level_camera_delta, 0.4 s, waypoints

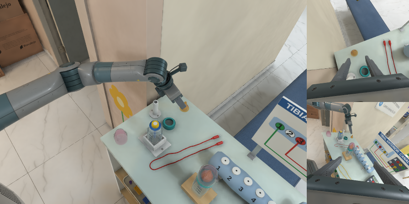R 207 523 4, 17 59 79, 95 -30 2, 128. L 125 756 606, 41 89 21, 46 0 -89, 59. Base. Camera 878, 2 79 62, 100 -2 0

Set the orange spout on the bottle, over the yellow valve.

R500500499500500500500 L524543532501474499500 B500500500
